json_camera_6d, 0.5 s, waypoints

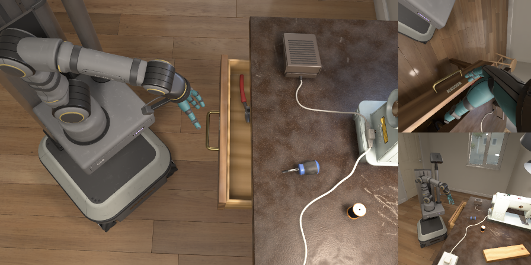R -2 -46 1020, 50 70 51, 3 -59 80, 81, tips 12 -11 103, 18 89 104, 2 89 105. Camera 1087, 0 -38 -92
{"arm": {"position": [-0.002, -0.046, 1.020], "rotation": [-0.866, 0.387, 0.315, 0.026, -0.595, 0.803], "gripper": 0.081, "thumb": [0.012, -0.011, 0.103], "index": [0.018, 0.089, 0.104], "middle": [0.002, 0.089, 0.105]}}

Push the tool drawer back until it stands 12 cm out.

{"arm": {"position": [-0.007, -0.049, 1.014], "rotation": [-0.868, 0.386, 0.313, 0.026, -0.594, 0.804], "gripper": 0.081, "thumb": [0.012, -0.011, 0.104], "index": [0.018, 0.089, 0.104], "middle": [0.003, 0.090, 0.105]}}
